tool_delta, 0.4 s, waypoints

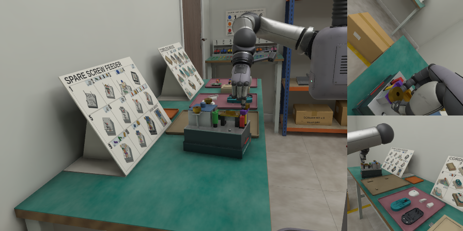R 192 234 810, 1 100 2, -35 2 -93, 8, tips 10 24 104, 13 51 105, 6 37 58, -8 34 51. Base. Camera 369, -2 30 95, 100 6 0

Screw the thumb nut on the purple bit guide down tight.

R502501500498502604492t506517495i502487495m500500497r500500498 B500500500
